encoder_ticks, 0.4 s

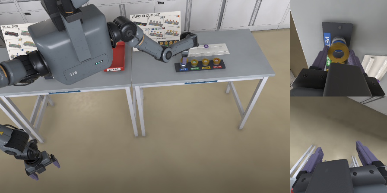R joints -40 122 7 130 -47 -3 142, 322 -383 259, 0 0 -100, 0 -100 0, 94. L joints 6 36 106 51 70 -74 60, -65 754 79, 0 1 -100, -79 61 0, 56. Torso joints 629. Base. Camera 946 -152 1265, -57 30 -77, 53 84 -6
1593,3433,2129,3522,1518,2019,3664,94,2116,2457,3252,2630,2839,1205,2733,56,629,0,0,2048

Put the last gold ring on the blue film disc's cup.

1594,3432,2127,3522,1517,2019,3663,94,2115,2456,3251,2631,2841,1204,2732,49,629,-3,-9,2048
